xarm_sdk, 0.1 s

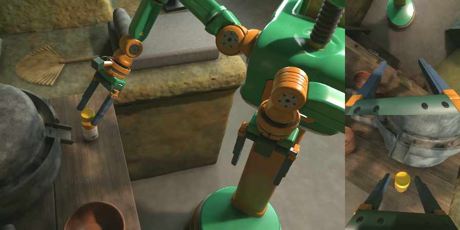R 292 -490 103, 66 -22 -72, -33 -94 -1, 62. L 330 -5 267, 0 0 -100, 0 100 0, 80. Camera 779 18 881, -59 -29 -75, -50 87 5
right.set_servo_cartesian([291.7, -490.4, 103.3, -179.5, -43.9, -19.4])
right.set_gripper_position(658)
left.set_servo_cartesian([330.1, -5.3, 266.9, 179.9, -0.1, -179.8])
left.set_gripper_position(850)

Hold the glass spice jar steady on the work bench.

right.set_servo_cartesian([292.0, -490.9, 99.9, -179.5, -45.9, -19.7])
left.set_servo_cartesian([330.0, -5.2, 266.9, 179.9, -0.1, -179.8])
